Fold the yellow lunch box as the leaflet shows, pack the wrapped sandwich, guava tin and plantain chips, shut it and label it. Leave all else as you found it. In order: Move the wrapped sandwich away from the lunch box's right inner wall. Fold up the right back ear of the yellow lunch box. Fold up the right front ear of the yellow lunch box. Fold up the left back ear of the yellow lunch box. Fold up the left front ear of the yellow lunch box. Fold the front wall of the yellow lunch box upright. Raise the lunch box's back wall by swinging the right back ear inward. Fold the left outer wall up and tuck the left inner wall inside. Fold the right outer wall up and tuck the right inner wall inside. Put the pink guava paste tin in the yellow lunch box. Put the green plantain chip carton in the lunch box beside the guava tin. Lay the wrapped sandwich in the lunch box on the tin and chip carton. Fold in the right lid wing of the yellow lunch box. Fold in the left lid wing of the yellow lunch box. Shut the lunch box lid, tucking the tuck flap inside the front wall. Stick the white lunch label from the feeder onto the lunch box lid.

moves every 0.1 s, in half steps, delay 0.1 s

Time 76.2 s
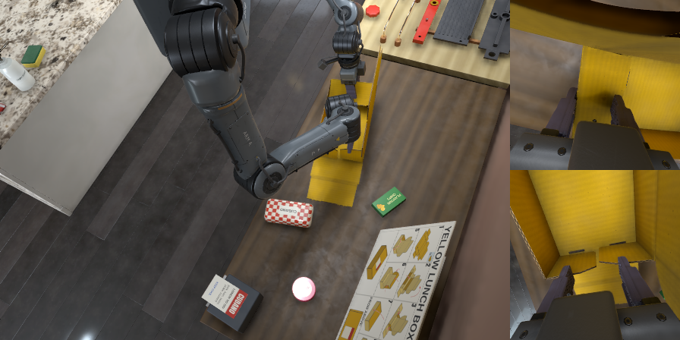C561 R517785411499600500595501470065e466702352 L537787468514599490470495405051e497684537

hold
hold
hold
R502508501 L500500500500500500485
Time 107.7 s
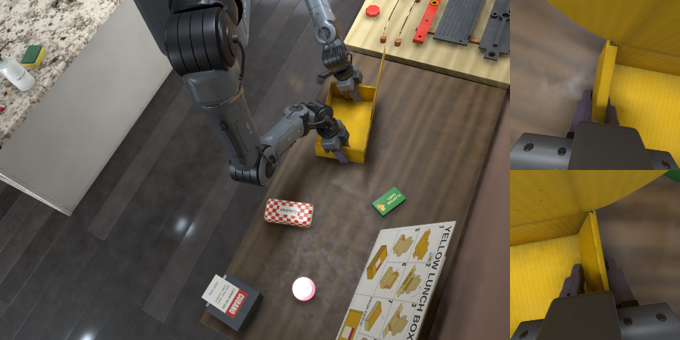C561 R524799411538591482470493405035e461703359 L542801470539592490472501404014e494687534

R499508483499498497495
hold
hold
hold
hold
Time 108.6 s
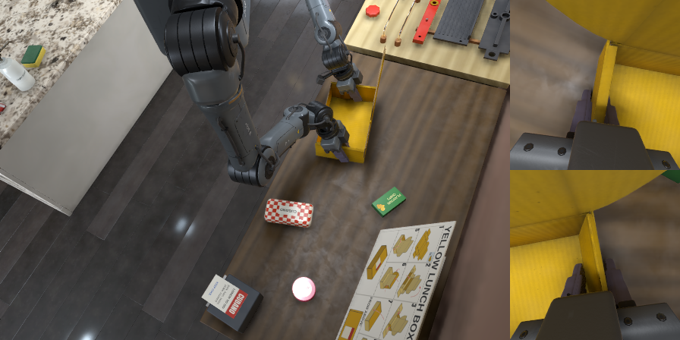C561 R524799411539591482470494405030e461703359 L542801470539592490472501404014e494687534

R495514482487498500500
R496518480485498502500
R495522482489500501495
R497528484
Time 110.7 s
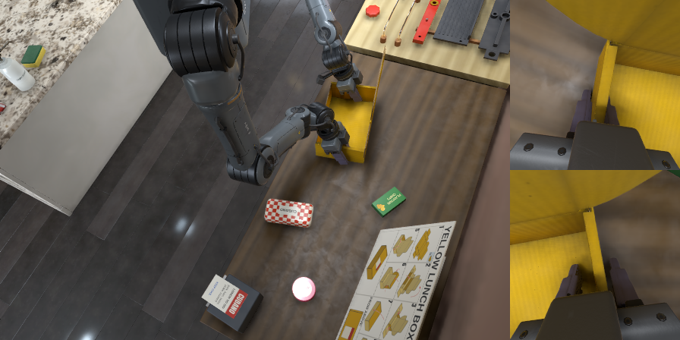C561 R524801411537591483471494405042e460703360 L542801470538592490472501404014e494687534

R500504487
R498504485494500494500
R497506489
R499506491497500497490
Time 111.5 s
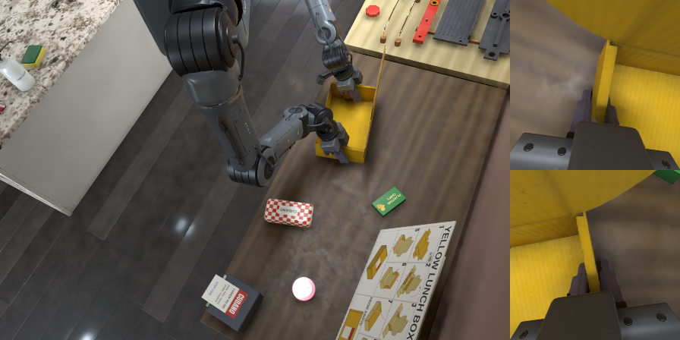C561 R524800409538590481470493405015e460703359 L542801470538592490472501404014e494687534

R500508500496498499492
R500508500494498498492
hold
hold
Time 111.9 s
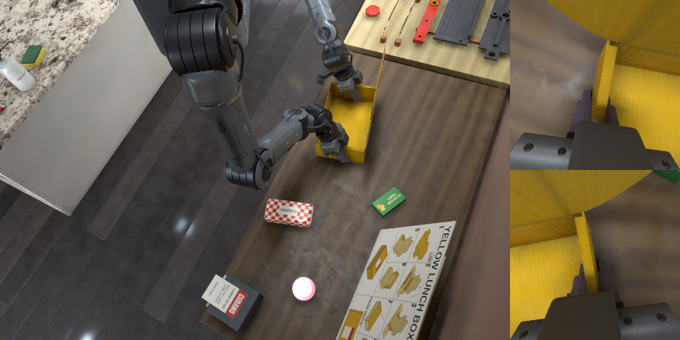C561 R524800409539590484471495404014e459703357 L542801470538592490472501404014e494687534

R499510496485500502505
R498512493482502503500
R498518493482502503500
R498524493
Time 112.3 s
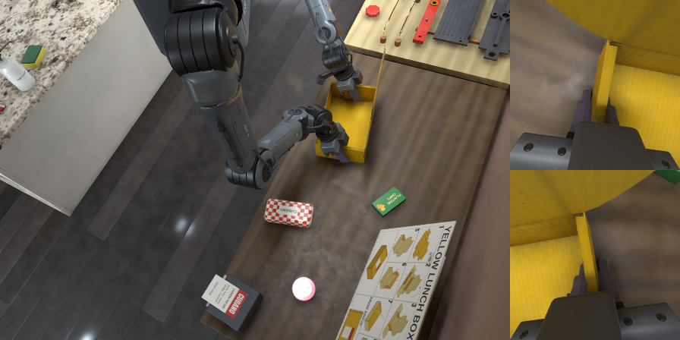C561 R524800409539590482471493404015e460703358 L542801470538592490472501404014e494687534

R498530493487502502505
R497534495
R497534495489500501505
hold
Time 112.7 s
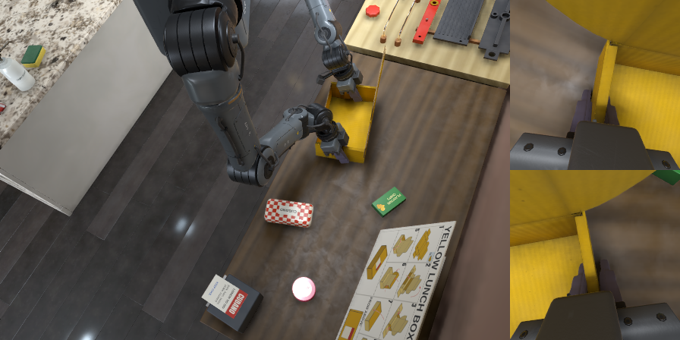C561 R524800409538590480471492405016e460703359 L542801470538592490472501404014e494687534

hold
R498520499498500499510 L501504496501500496510
R499508502507502498516 L505500497501500496519
R501502503508502494500 L505496497
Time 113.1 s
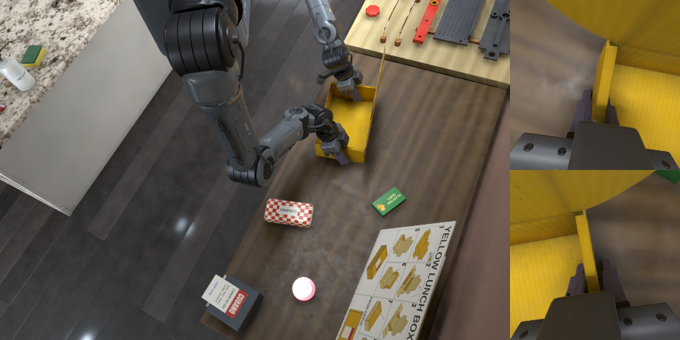C561 R524801409537591483471494404032e459703358 L542801470538592490472501404014e494687535

R499492504508500494500 L504488499501502496534
R482460509505500497500e493492470 L495470503499516496500
R465426512501500503500e494488458 L481454509495530496500
R457412510502500507500e496484453 L475446513495536496500
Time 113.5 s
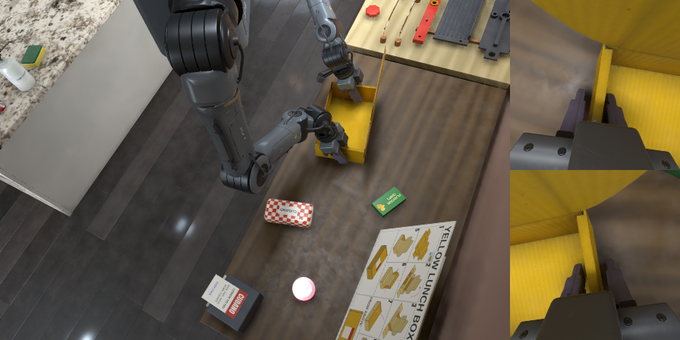C561 R521794411539591488471500404032e457702351 L541796470539591486463501407044e495683541

R457418497502500507540 L476444511495536496500
R461438465500502506540 L477446507494536498500
R462460436502502507540 L478448510494538498500
R462478415502500507540 L488448513495538496500
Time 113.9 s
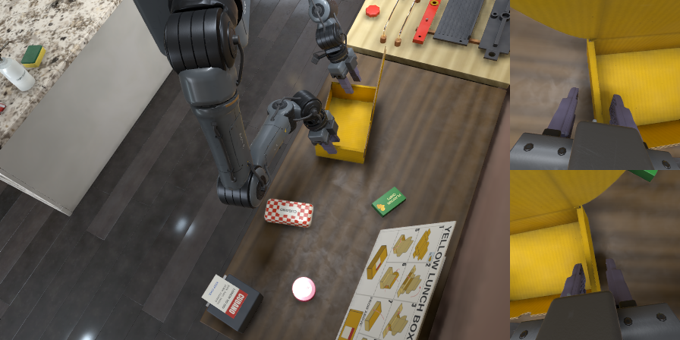C561 R512778407534594490470500405036e453697338 L535784472535590472439499421048e494673553

R465488403502500507540 L495450515494538498500e506448540
R469494400502500507536 L510450520494536498500e510448535
R471498399502500507500 L521450526494536498500e509450532
R471502399502500507500 L521452527494538498500e508452528
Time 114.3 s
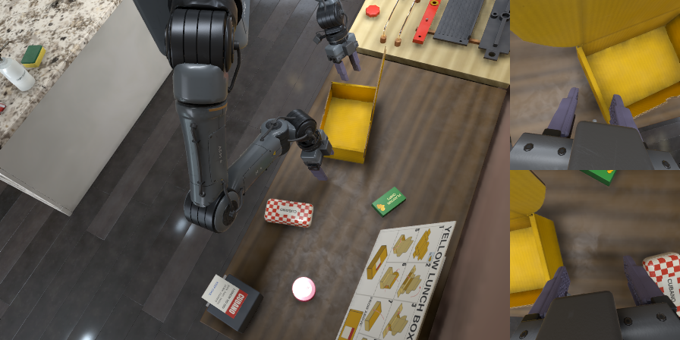C561 R505776385529595491470500405093e435687325 L536772476527587460419498441048e496661561

R471502399502500507500e444446459 L523450528494538498500e507454523
R471500399502500507500 L525450529494536498500e507456519
R472500397502500507500 L525452527494536498500e508460515
R469502398502500507500 L525454527495536496500e512464510
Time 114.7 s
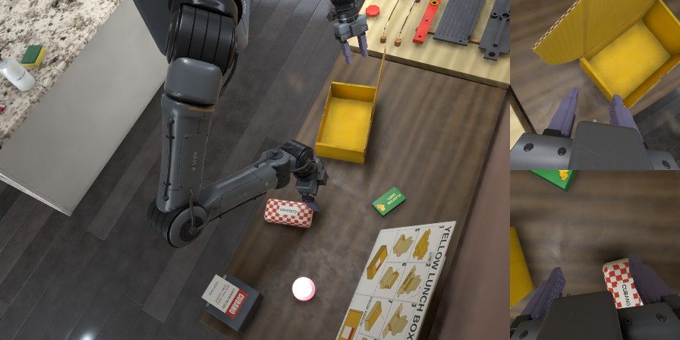C561 R499776363524597493470500405094e425675316 L541761483516585450406497466048e497651565

R471502399502500507500 L528454524495536496500
R470500401502500507500 L534460513494538498500
R470500401502500507500e507444456 L543466503494538498500
R471502399502500507500 L549474492494536498500
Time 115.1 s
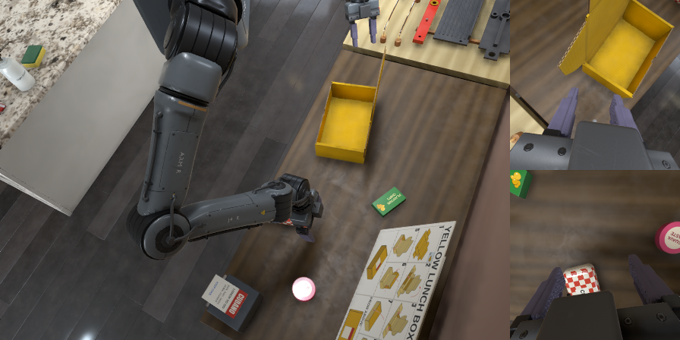C561 R492776340519598495470500405094e424662307 L547751487502583444400499494048e503646565

R471500399502500507500 L553478485494536498500
R470500401502500507500 L556482482494536498500
R472504401502500507500 L553484483497534497500
R473522406502500507500 L533490489499522497500
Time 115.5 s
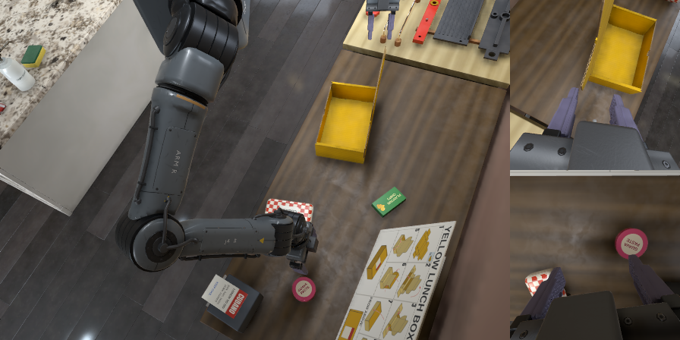C561 R486776315513599496470500405094e427651300 L560746484486580442403502525048e516645554

R475536421502498507500
R484528457501500504500
R495510488
L502500501
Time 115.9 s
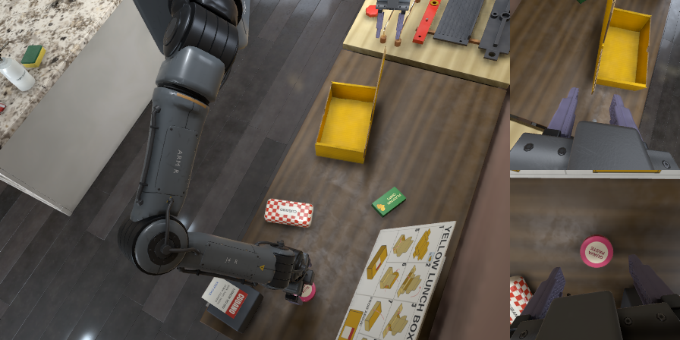C561 R482781304510599498470501405094e428653300 L561745483484580442404502528048e517645553

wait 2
R500500500
hold
R502500501
hold
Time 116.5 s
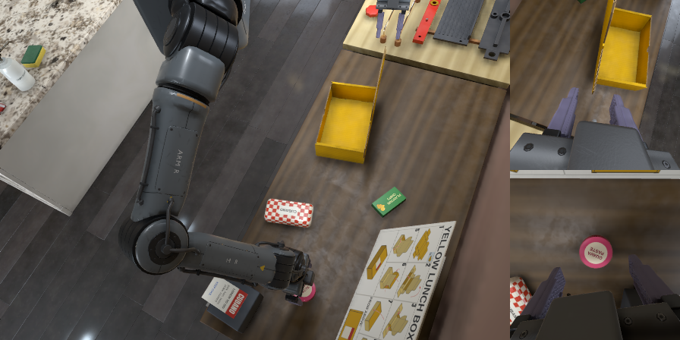C561 R483781304510599497470500405094e428653300 L562745483485580442404502528048e517645553

hold
hold
R498532499
R499562497
R501568504
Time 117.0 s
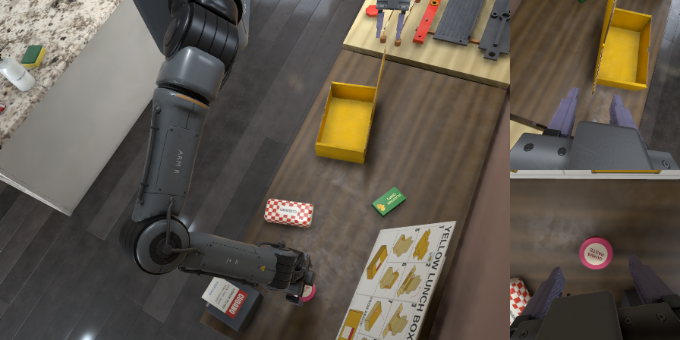C561 R482786304510600497470500405094e429659303 L562745483485580442404502528048e517645553

R501560503 L499500502
R501554498
R498548499500500500474
R500534500
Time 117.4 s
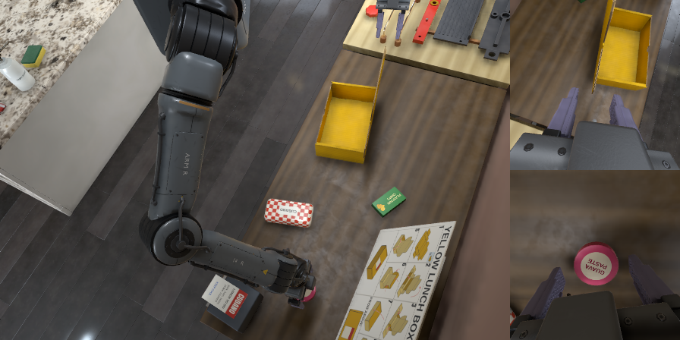C561 R483800304510599497470500404094e431670309 L562745483485580442404502528048e517645553

R500518500
R501506498
hold
hold
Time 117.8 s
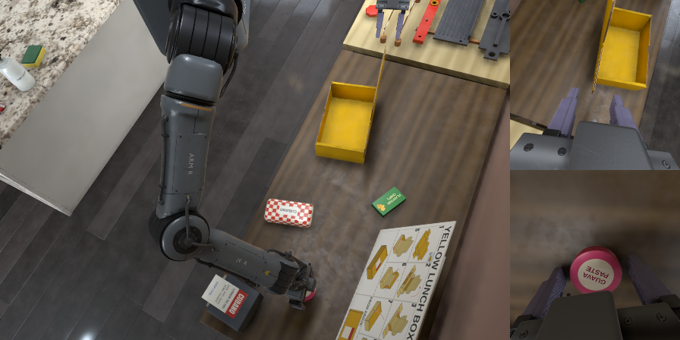C561 R483803304510599497470500404077e432672311 L562745483485580442404502528048e517645553

R499500502500500500494
hold
R499492502
R502456507500500500495
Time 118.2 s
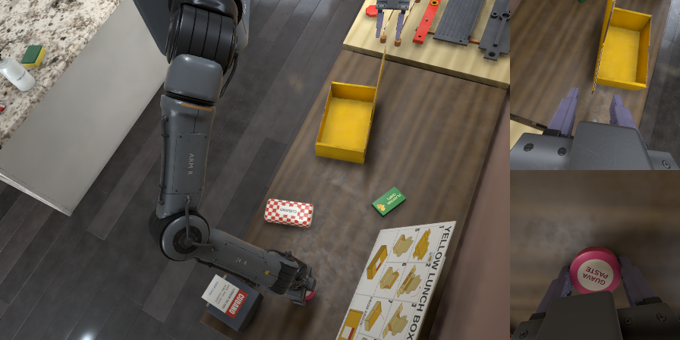C561 R483802305510599497470500404067e431671310 L562745483485580442404502528048e517645553

R505414512e483430455
R505396516e489414448
R509402526e497420457
R515428547e500448475
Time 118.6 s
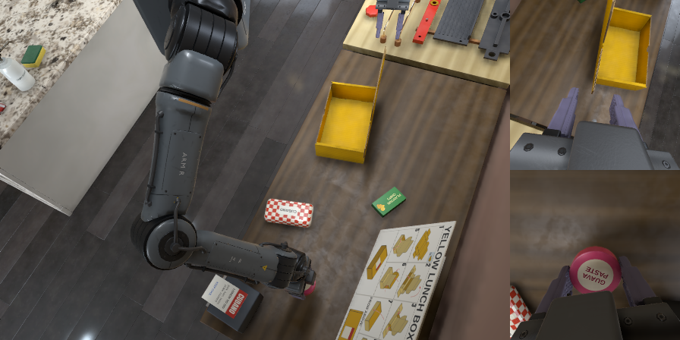C561 R484782309510599497470500404067e429655301 L562745483485580442404502528048e517645553

R521454567
R527478588500500500500
R530494599
R531500602
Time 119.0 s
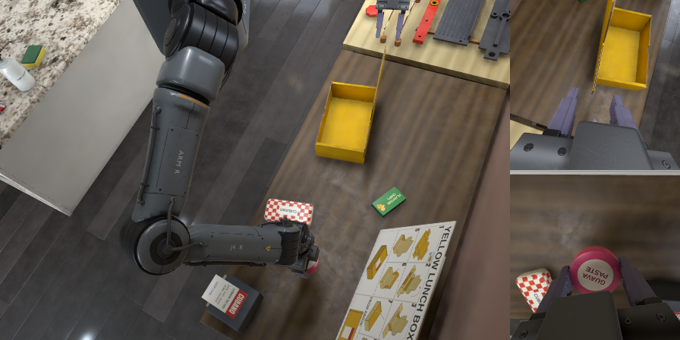C561 R488776324510599497471500404067e428658302 L562745483485580442404502528048e517645553

R531500602
R530500604
R530500604
R531500602
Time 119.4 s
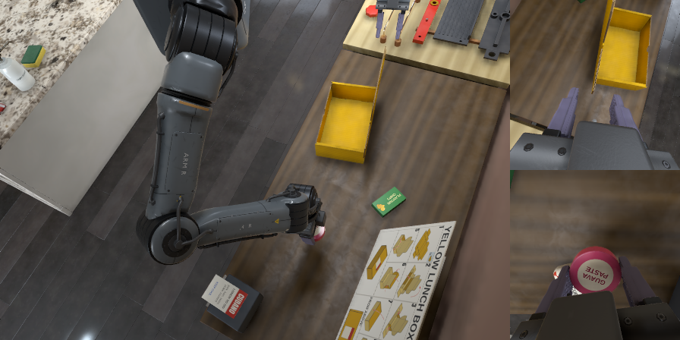C561 R494776347510599497471500404067e429672312 L562745483485580442404502528048e517645553

R531500602
R531500602
R530500604
R531500602e533552556
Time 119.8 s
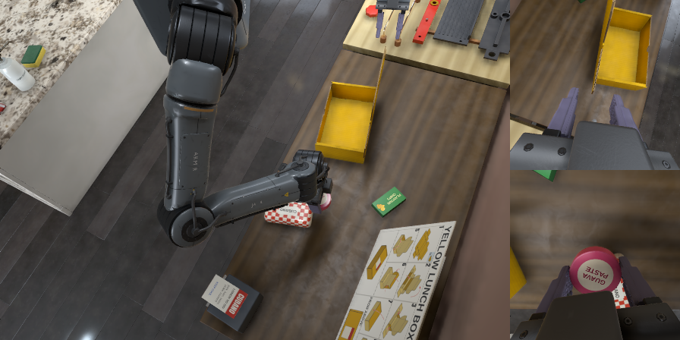C561 R501776369510599497471500404067e433686325 L562745483485580442404502528048e517645553

R531500602e540546554
R531500600
R531500602
R533500601
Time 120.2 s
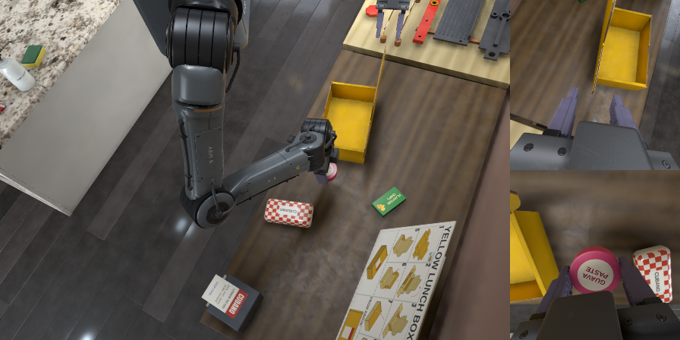C561 R507776392509600497471500404067e442696338 L562745483485580442404502528048e517645553

R538502600
R538502600
R538502600
R538502600
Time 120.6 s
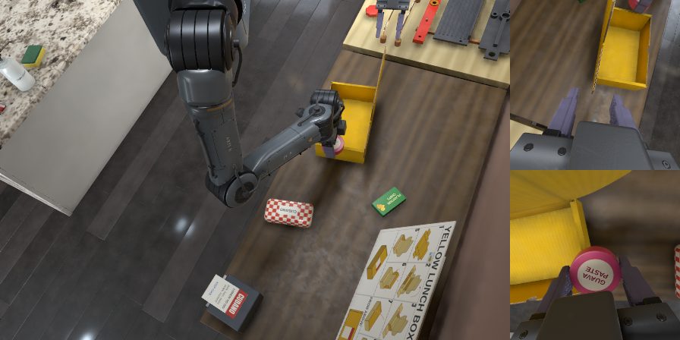C561 R515776415510599497471500404067e455702353 L562745483485580442404502528048e517645553

R538500598
R538500600
R538502600
R540502601
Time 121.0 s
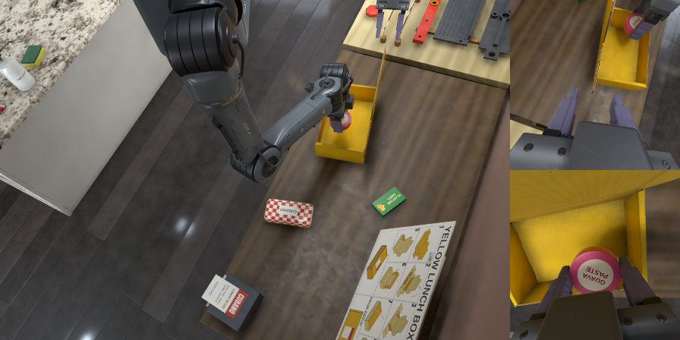C561 R523777437510599497471500404067e468703370 L561745483485580442404502528048e517645553

R536500591e561486578
R522498557
hold
hold
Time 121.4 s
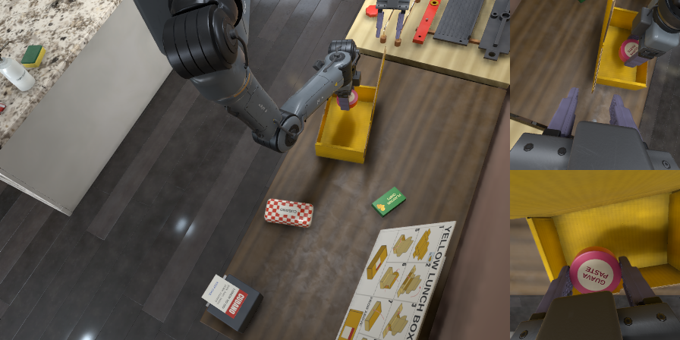C561 R529777453510599497471500404067e477701381 L562745484485580442404502528048e517645553

hold
R502540501
R502582501
R502592501
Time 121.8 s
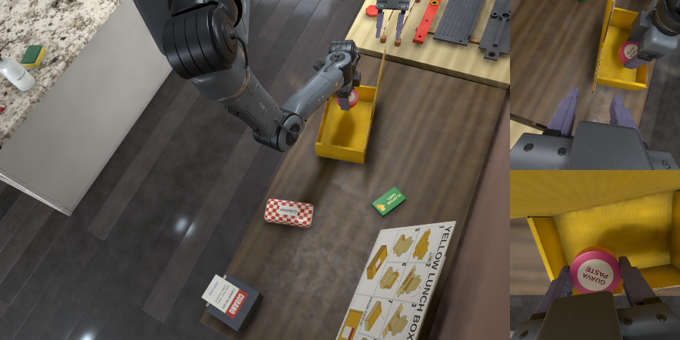C561 R529783452509599497471500404067e479700383 L562745483485580442404502528048e517645553

R501582503
R500564500
R501544498500500500513
R500522500
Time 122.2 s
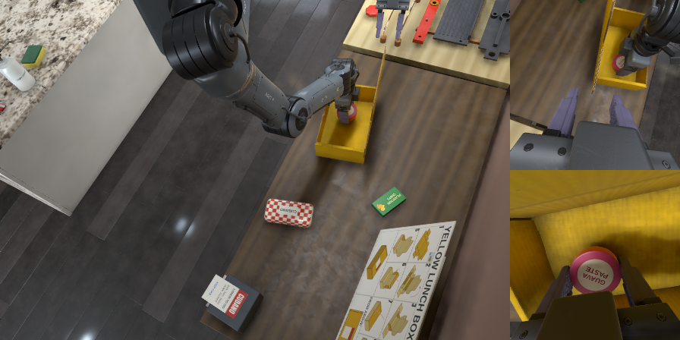C561 R529800453510599497471500404067e483698390 L562745483485580442404502528048e517645553

R500506500
R500500500
R500492500
R499456502500492500500
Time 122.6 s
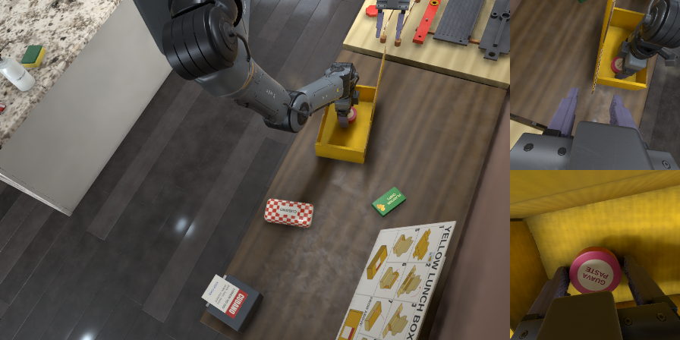C561 R529801453510599497471500404080e483698390 L562745483485580442404502528048e517645553

R498416499500486500500
R496402492500482500500e479514445
R492410485500482500496e476512455
R483436459500482500500e466514449
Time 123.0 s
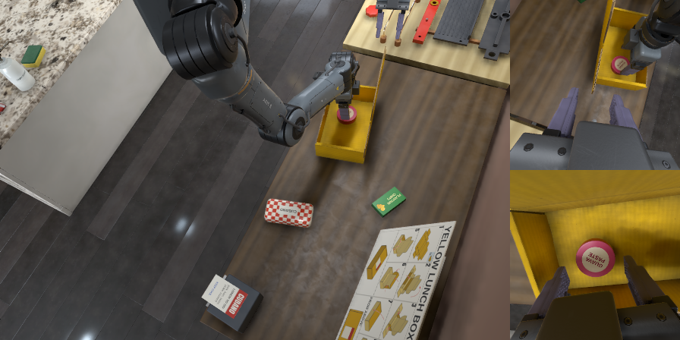C561 R529784452510599499481500402080e478701379 L561745483485580442404502528048e517645553

R471464432499482502500
R465486411497482501500
R463496404498482499500
R460498399500482500500
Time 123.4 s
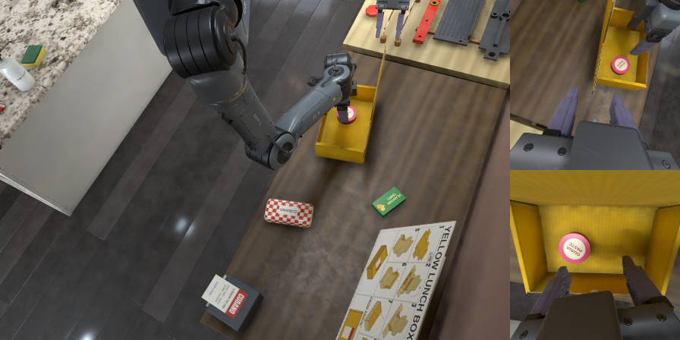C561 R522777434510599500496500400076e468703363 L562745484485580442404502528048e517645553

R460498399500482500500
R462500402500482500500
R464498403499482502500e459478422
R464498401497482501500e466470420
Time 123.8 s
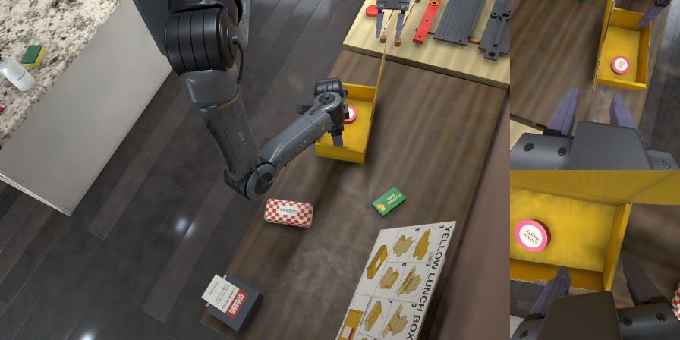C561 R515776415510599501509501400076e457699345 L562745483485580442404502528048e517645553

R467498399498482499500e469464417
R475500400500482500500e477460419
R491500401500484500500e487456427
R512500403500484500500
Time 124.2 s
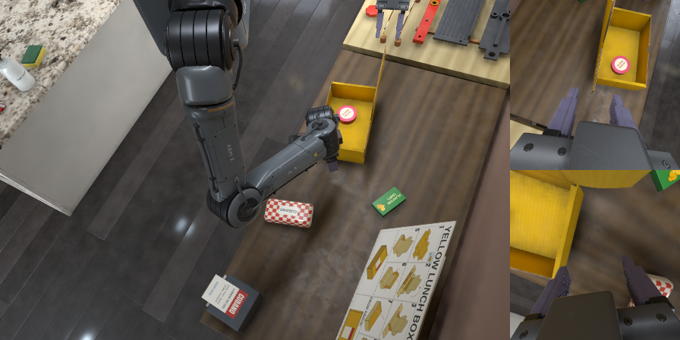C561 R509776392510599502522500403076e452690327 L561745483485580442404502528048e517645553

R527500406500482500500
R548500414499482502500
R567500427499482502500
R584500445500482500500
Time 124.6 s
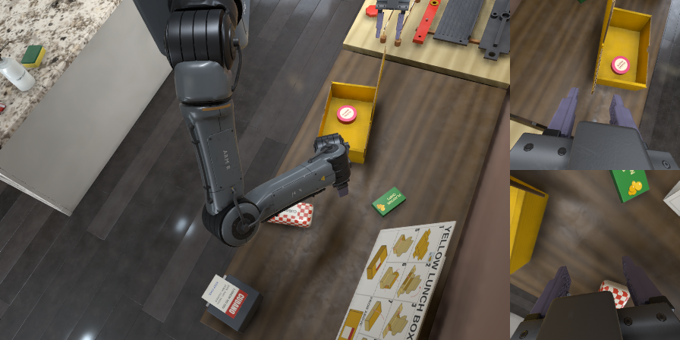C561 R517776373509600503535500406076e457684319 L561745483485580442404502528048e517645553

R593500464500482500500
R600500483500484500500 L500500500
R602502496500484500500
R595520505500482500500
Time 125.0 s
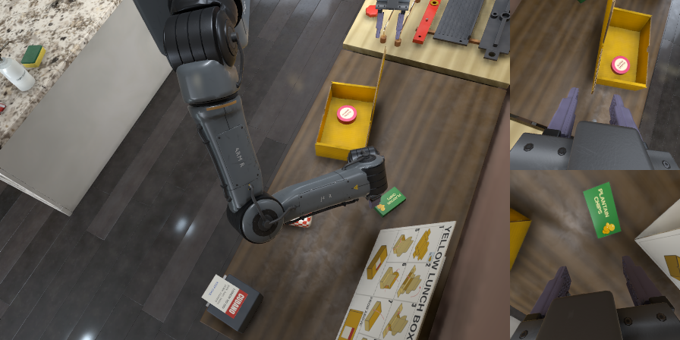C561 R538776366509599505548500412076e473686324 L562745483485580442404502528048e517645553

R582536511500482500500
R548526509
hold
R497502497498500499500
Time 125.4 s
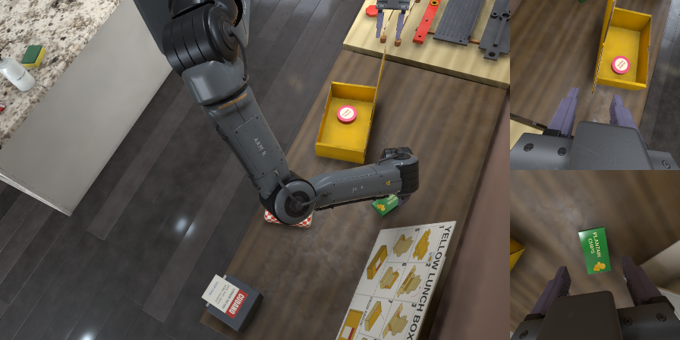C561 R552781368508599506556501417076e483687331 L562745484485580442404502528048e517645553

hold
R500504500
R500530500
R497560501
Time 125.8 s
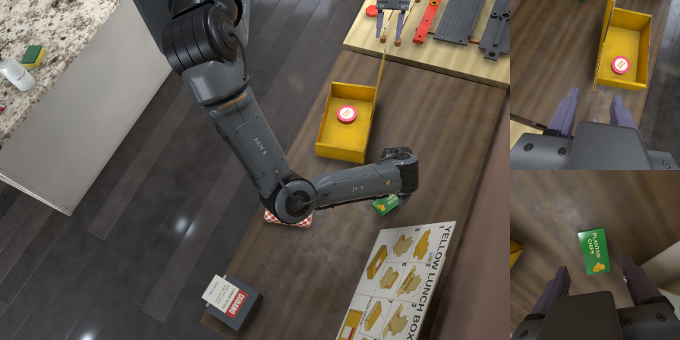C561 R552782368508600505556500417076e483688331 L562745483485580442404502528048e517645553

R497566503
R497558501
R501552498
R500548500501500498497
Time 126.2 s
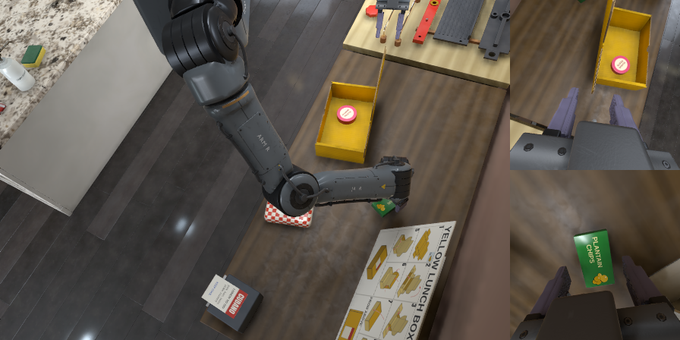C561 R551796368508600505556500417076e485690337 L562745483485580442404502528048e517645553

R499534502
R500518500
R501508498500500500497
R500502500
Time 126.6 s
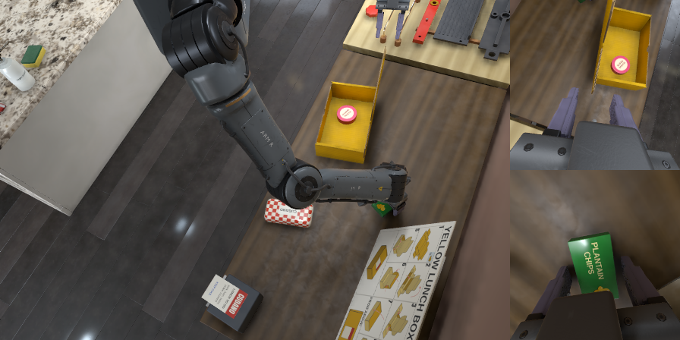C561 R551803368509599506556500417070e486691340 L562745483485580442404502528048e517645553

R500500500500500500497
hold
R500500500500500500497
hold
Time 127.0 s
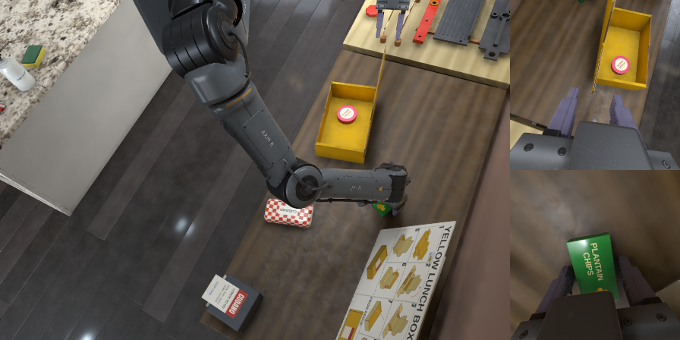C561 R552803368509599506556500417064e486691340 L562745483485580442404502528048e517645553

R500500500500500500497
hold
R500500500500500500497
hold
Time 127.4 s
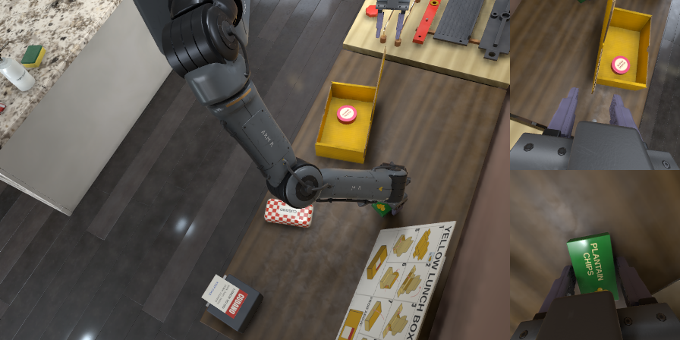C561 R552803368509599506556500417058e486691340 L562745483485580442404502528048e517645553

R500500500500500500497
hold
R500500500500500500497
hold
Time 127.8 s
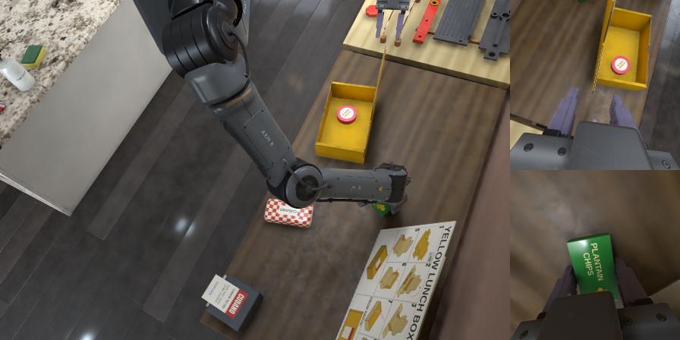C561 R552803368509599506556500417052e486691340 L562745483485580442404502528048e517645553

R500498500500500500497
hold
R500500500500500500497
hold
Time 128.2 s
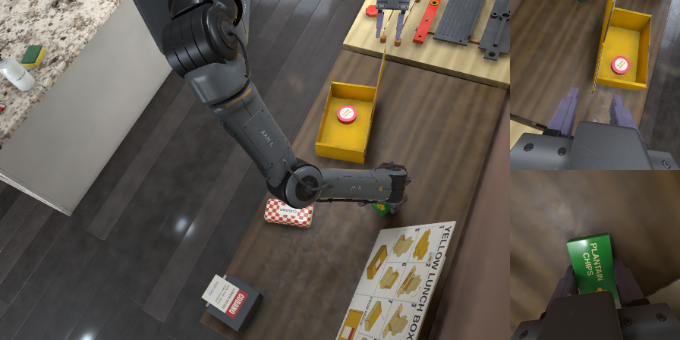C561 R551803368509599506556500417050e486691340 L562745483485580442404502528048e517645553

hold
R498492499500502500500
R492458498500506500500
R484420497500512500500
R481402494500516500500e464484449
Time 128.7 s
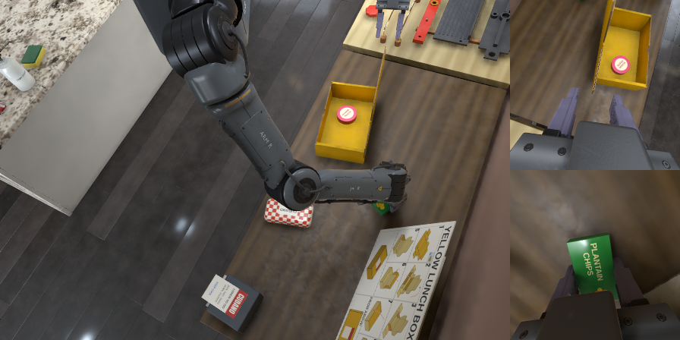C561 R550796368509599506553500415050e481690334 L562745484485580442404502528048e517645553

R478404495499516502500
R464424493499514502500
R442450492500514500500
R418476495500516500500
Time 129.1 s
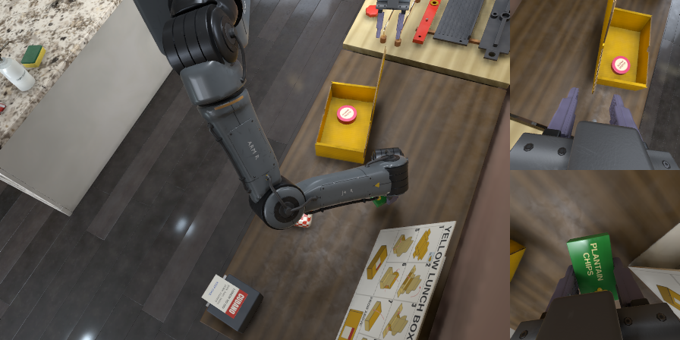C561 R542777366510599504542500409050e472687325 L562745483485580442404502528048e517645553

R405494504500516500500
R404500520502514501500
R410502533500514500500
R421502551500516500500
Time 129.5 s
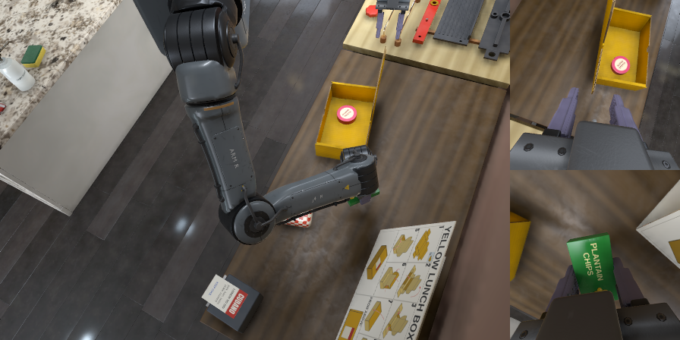C561 R521776369510599503531499405050e457685320 L561745483485580442404502528048e517645553

R433500567500516500500
R451500581500514500500
R467502590499514502500
R488500597502514501500
